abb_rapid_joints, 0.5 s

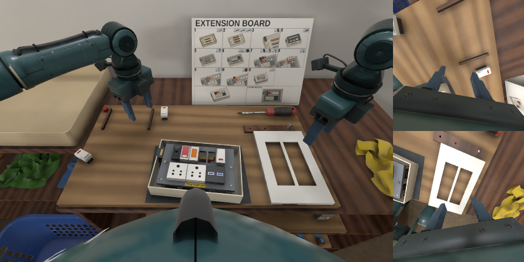R joints 74 65 -68 116 87 -100 18, 400 -289 163, 0 -1 -100, 53 -85 1, 60. L joints 84 32 -87 79 86 -89 102, 539 168 110, -1 -1 -100, 82 -57 -1, 60. Torso joints 380. Base. Head 0 49. Camera 107 0 505, 66 0 -75, 0 -100 0
T_ROB_R: MoveAbsJ [74.3,64.9,-68.4,116.5,87.1,-99.8,17.8], vmax, fine, tool0;
T_ROB_R: g_MoveTo 59.8;
T_ROB_L: MoveAbsJ [83.6,31.7,-86.6,78.6,85.6,-89.0,102.2], vmax, fine, tool0;
T_ROB_L: g_MoveTo 59.8;
Set_torso [380.2];
Set_base [0.0,0.0,0.0];
Set_head [-0.2,48.8];

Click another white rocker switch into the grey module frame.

T_ROB_R: MoveAbsJ [74.2,66.4,-68.1,115.8,87.3,-99.6,18.3], vmax, fine, tool0;
T_ROB_L: MoveAbsJ [82.9,15.7,-87.6,54.9,84.9,-86.8,127.4], vmax, fine, tool0;
Set_torso [379.1];
Set_base [0.0,-0.1,0.0];
Set_head [-0.3,48.7];
